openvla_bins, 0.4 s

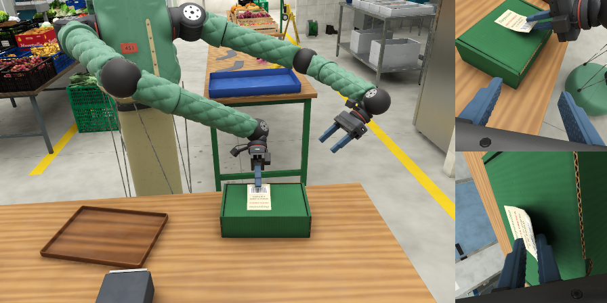R 103 112 1173, -1 90 -43, 8 42 90, 14. L 344 -27 1188, -73 67 14, -26 -45 85, 70. Base. Camera 778, -6 -88 -48

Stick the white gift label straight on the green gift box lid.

128 105 139 149 127 127 33 128 128 128 128 128 128 162 128 128 128
